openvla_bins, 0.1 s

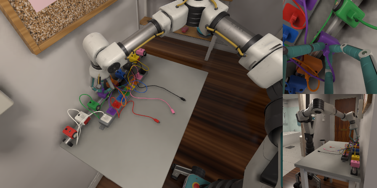R -198 -20 775, -17 47 86, -89 -45 7, 5, tips 0 -17 199, 3 1 201, -6 0 201. Base. Camera 681, -4 -62 -79

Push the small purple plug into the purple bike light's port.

128 128 129 128 129 127 4 128 128 128 128 128 128 128 128 128 128 128 128
